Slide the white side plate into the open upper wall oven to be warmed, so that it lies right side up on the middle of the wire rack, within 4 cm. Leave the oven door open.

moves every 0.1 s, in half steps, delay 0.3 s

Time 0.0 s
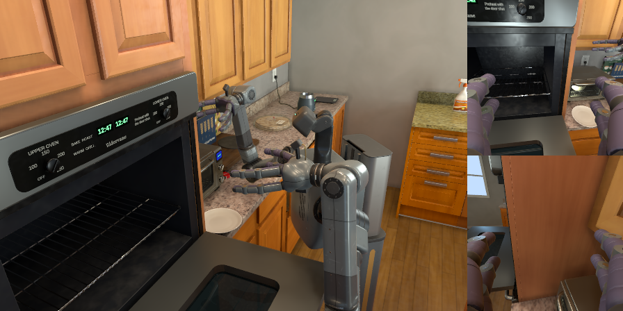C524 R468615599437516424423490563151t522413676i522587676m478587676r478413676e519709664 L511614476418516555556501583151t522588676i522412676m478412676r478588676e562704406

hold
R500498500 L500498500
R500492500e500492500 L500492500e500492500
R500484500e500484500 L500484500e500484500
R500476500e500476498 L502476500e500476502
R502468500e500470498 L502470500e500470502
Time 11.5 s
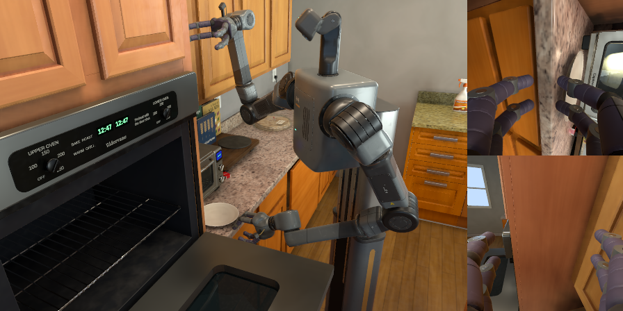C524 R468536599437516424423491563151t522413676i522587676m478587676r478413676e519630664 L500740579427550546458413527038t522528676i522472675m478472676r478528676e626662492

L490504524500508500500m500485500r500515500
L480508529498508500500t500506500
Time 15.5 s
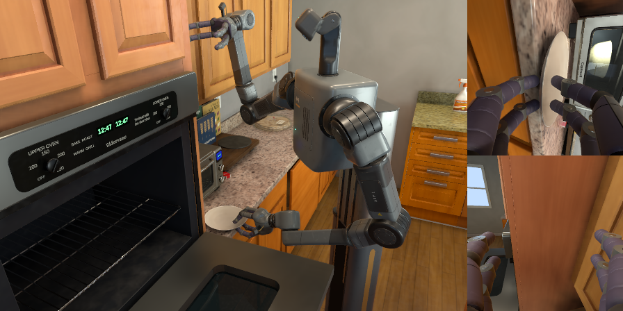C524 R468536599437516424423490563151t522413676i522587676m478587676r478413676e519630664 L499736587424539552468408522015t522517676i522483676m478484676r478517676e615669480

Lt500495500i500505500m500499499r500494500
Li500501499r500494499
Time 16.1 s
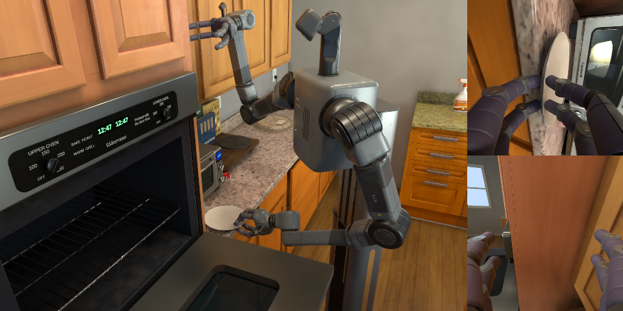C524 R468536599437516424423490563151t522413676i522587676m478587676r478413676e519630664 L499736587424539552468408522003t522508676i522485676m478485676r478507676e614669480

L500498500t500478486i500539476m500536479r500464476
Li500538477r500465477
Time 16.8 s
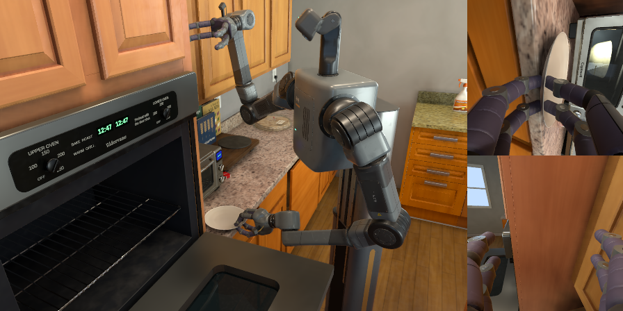C524 R468536599437516424423491563151t522413676i522587676m478587676r478413676e519630664 L499736587424539552468408522000t522505674i522489675m478489674r478505674e615669480

L515454492505502507500
L518438487507502509500
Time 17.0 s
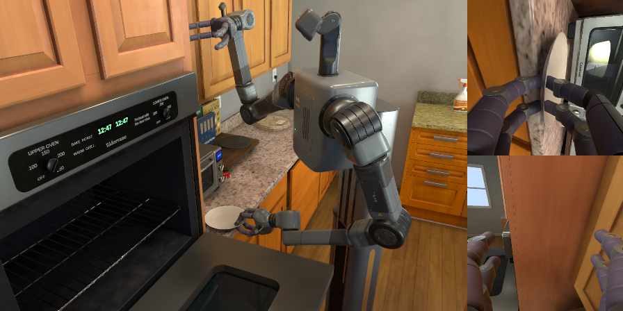C524 R468536599437516424423491563151t522413676i522587676m478587676r478413676e519630664 L499734586424538552469408522000t522505674i522489675m478489674r478505674e616668479

L520430485508502511500t500477487i500536479m500534481
L520436485508502511500
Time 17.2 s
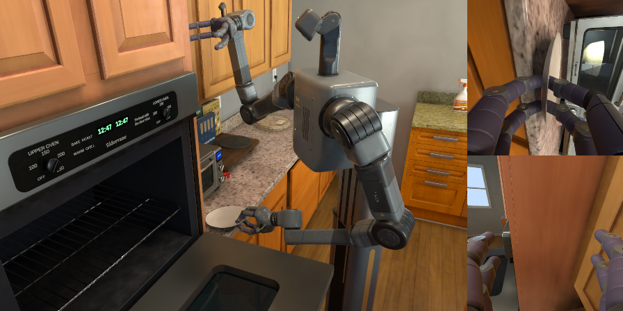C524 R468536599437516424423491563151t522413676i522587676m478587676r478413676e519630664 L501730585423536553471407521000t522506674i522490675m478489674r478505675e617667476

L514446488507502509500
L509468493505500507500
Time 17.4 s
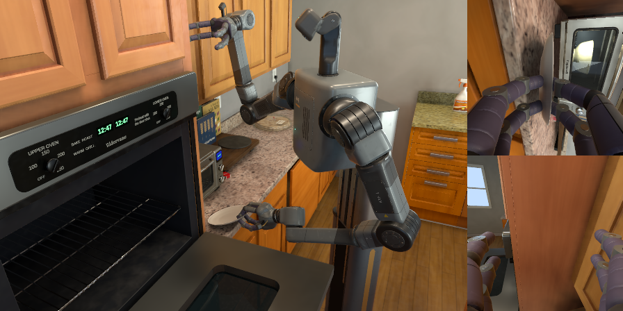C524 R468536599437516424423491563151t522413676i522587676m478587676r478413676e519630664 L504720583422531555475405518000t522507675i522490674m478490674r478506675e620666471

hold
Lt501475485i500534480m500532482r500464476
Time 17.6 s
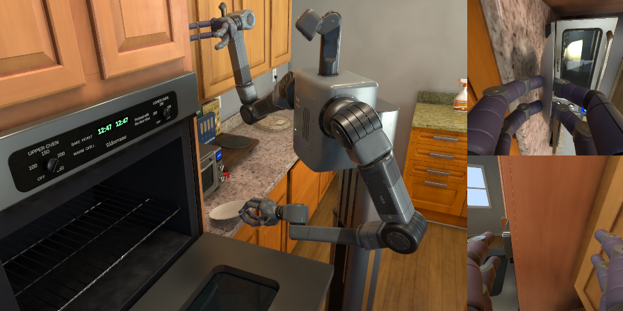C524 R468536599437516424423490563151t522413676i522587676m478587676r478413676e519630664 L505716582422529556477404517000t522507675i522490674m478490674r478506675e621664467

hold
L500496498
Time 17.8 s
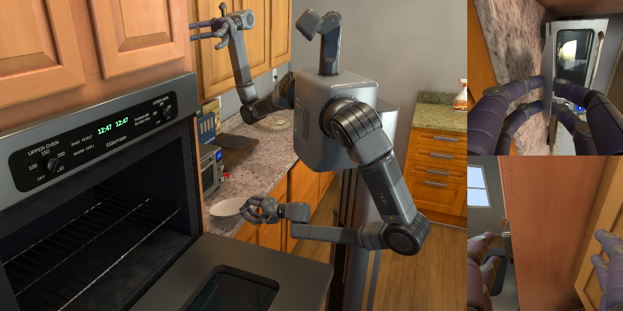C524 R468536599437516424423490563151t522413676i522587676m478587676r478413676e519630664 L506715582422527556478404516000t522507675i522490674m478490674r478506675e621664466

L505476493503502506500
L514452486505504507500
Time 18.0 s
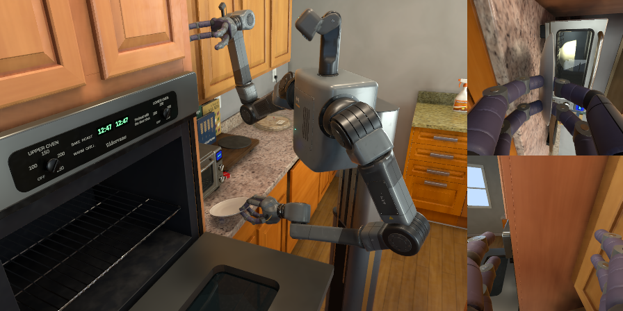C524 R468536599437516424423491563151t522413676i522587676m478587676r478413676e519630664 L505715582422527556478404516000t522507675i522490674m478490674r478506675e621664466

L519430477507506509500e507480450
L522416472510506513500e500478435
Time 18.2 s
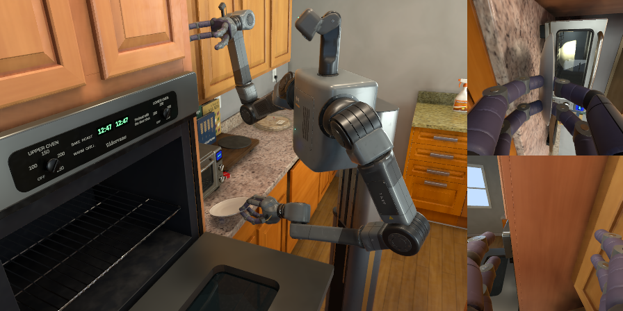C524 R468536599437516424423491563151t522413676i522587676m478587676r478413676e519630664 L506713582422526556479403516000t522507675i522490674m478490674r478506675e620664464

L525410468510508515500e485476417
L524408462510510515500e473472405
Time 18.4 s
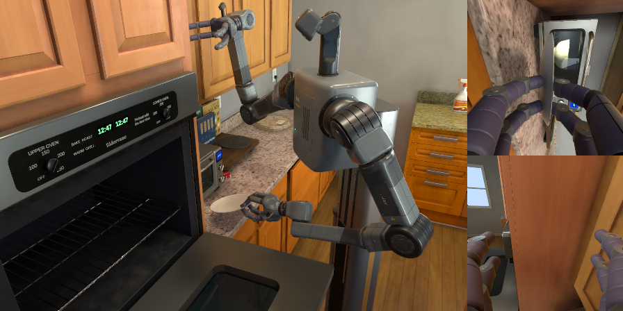C524 R468536599437516424423491563151t522413676i522587676m478587676r478413676e519630664 L508705579422523559482403514000t522507675i522490674m478490674r478506675e622662460

L523410452512512512500e464462394
L519420440509514509500t500475485i500534481r500463475e454450388
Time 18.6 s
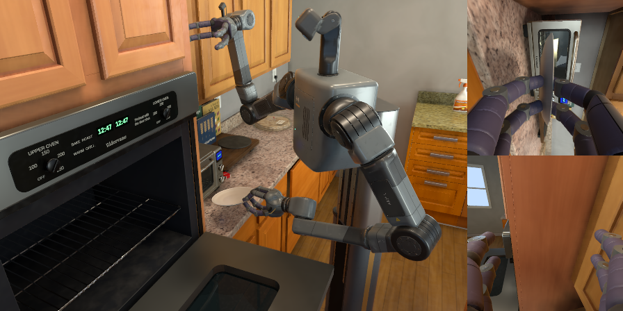C524 R468536599437516424423490563151t522413676i522587676m478587676r478413676e519630664 L511695576423517561487401511000t522507675i522490674m478490674r478506675e622659451

L513442429505514507500
L510466420505512505500
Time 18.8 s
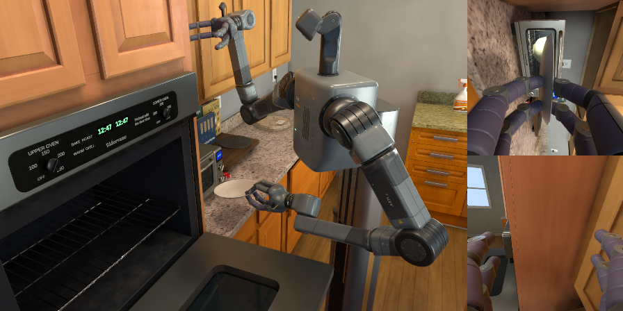C524 R468536599437516424423490563151t522413676i522587676m478587676r478413676e519630664 L514685571425512565491401508000t522507675i522490674m478490674r478506675e620654440

L504486410505512503500
L497504401503510504500
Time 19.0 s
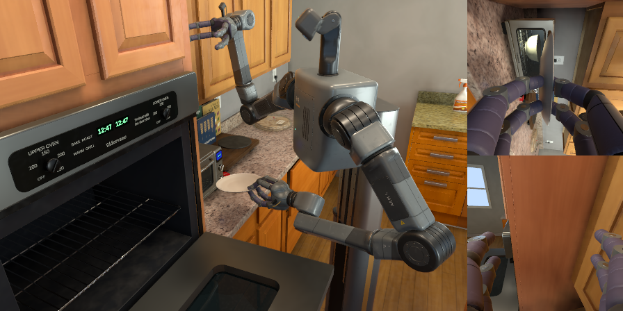C524 R468536599437516424423490563151t522413676i522587676m478587676r478413676e519630664 L516677561430509570494400507000t522507675i522490674m478490674r478506675e614647428

L490514396503506504500
L488514395
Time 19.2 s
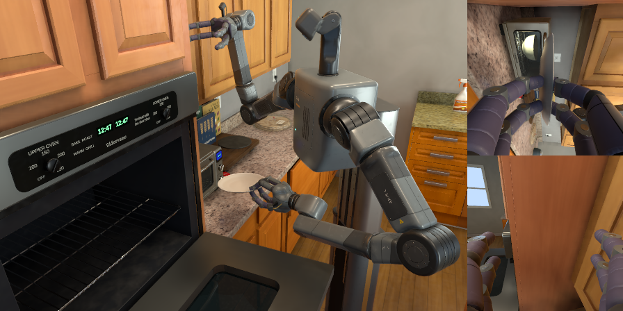C524 R468536599437516424423490563151t522413676i522587676m478587676r478413676e519630664 L517676551433509573494400506000t522507675i522490674m478490674r478506675e606638415

L484510395
L478506396
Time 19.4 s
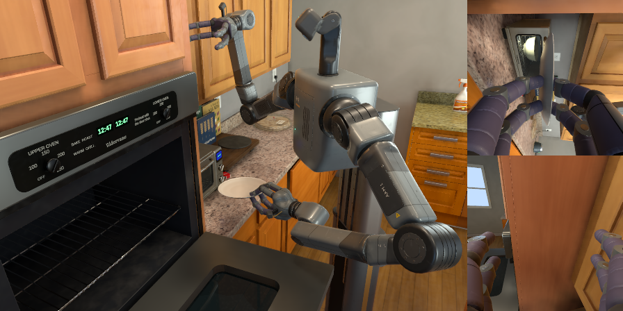C524 R467536599437516424423491563151t522413676i522587676m478587676r478413676e519630664 L516678540434508575495400506000t522507675i522490674m478490674r478506675e600626406

L470500397500496502500
L464494398500492502500m500531483r500463474
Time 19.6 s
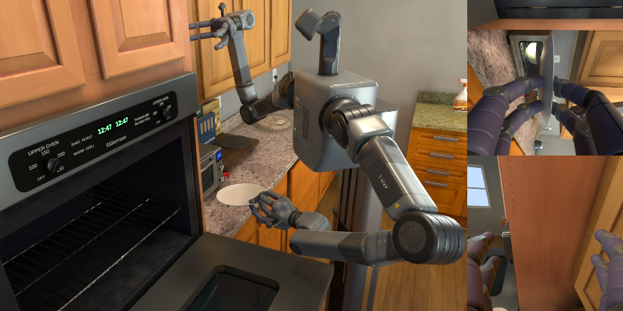C524 R467536599437516424423491563151t522413676i522587676m478587676r478413676e519630664 L515679531434508575495400506000t522507675i522490674m478490674r478506675e597616401

L459488401502490502500
L451482406502490502500
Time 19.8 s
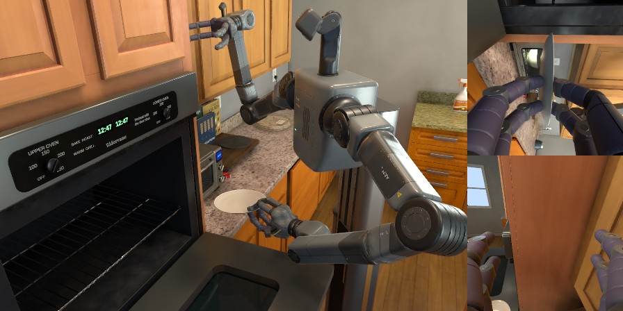C524 R468536599437516424423490563151t522413676i522587676m478587676r478413676e519630664 L512679520433508574495400506000t522507675i522490674m478490674r478506675e596607398

L444476413500488502500
L439474418500488502500
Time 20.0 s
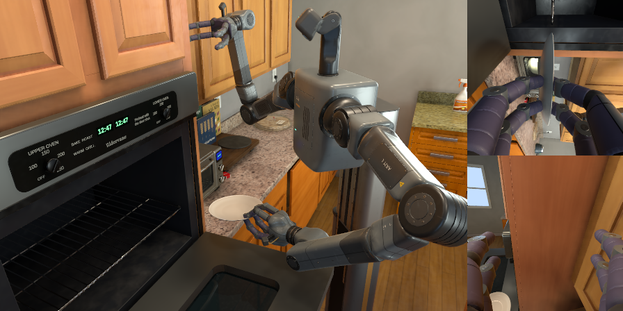C524 R468536599437516424423490563151t522413676i522587676m478587676r478413676e519630664 L507678509431508572494400506000t522507675i522490674m478489674r478506675e596599397

L432474425502486502500
L425474433502486502500
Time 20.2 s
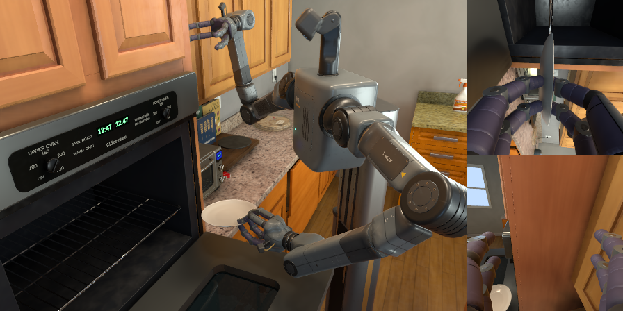C524 R468536599437516424423490563151t522413676i522587676m478587676r478413676e519630664 L501675499428509569494400506000t522507675i522490674m478489674r478506675e595593396

L420474437500486500500t501474484i500533482
L417474444500484500500
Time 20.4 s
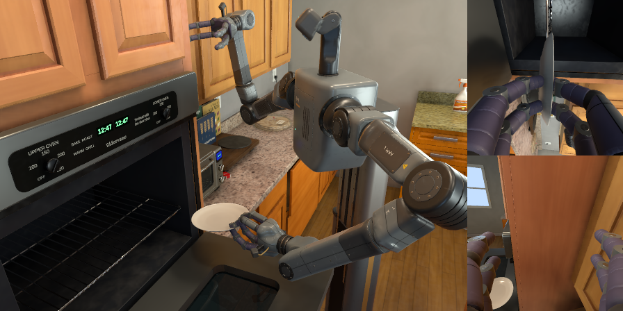C524 R468536599437516424423490563151t522413676i522587676m478587676r478413676e519630664 L491672488424509565493400505000t522507675i522490674m478489674r478506675e595589396

L413476451500484502500
L408478457500486502500
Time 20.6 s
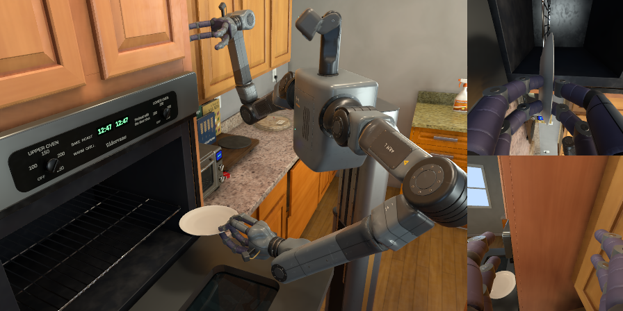C524 R468536599437516424423490563151t522413676i522587676m478587676r478413676e519630664 L484670483422509562493400506000t522507675i522490674m478489674r478506675e595588396

L405480462500486500500
L404482466500484500500
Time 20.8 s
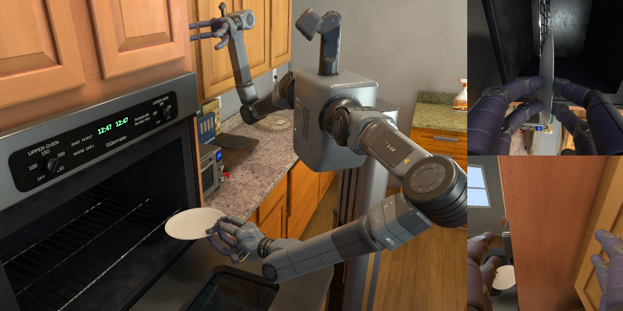C524 R468536599437516424423490563151t522413676i522587676m478587676r478413676e519630664 L475667477419509557493400505000t522507675i522490674m478489674r478506675e594590396

L401486473500484500500
L399488477500486500500
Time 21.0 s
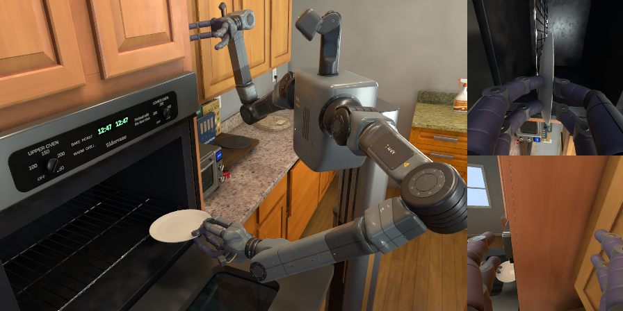C524 R468536599437516424423490563151t522413676i522587676m478587676r478413676e519630664 L464665473416510553492400505000t522507675i522490674m478489674r478506675e593594396

L398488481500486500500
L398490483500486500500
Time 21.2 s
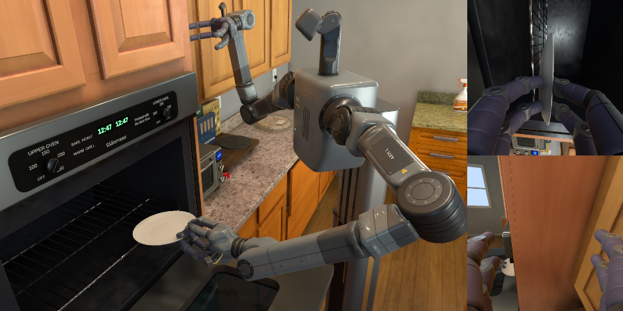C524 R468536599437516424423490563151t522413676i522587676m478587676r478413676e519630664 L450663469413510547491401505000t522507675i522490674m478489674r478506675e591601396

L408500492500488500500
L421514502500490502500
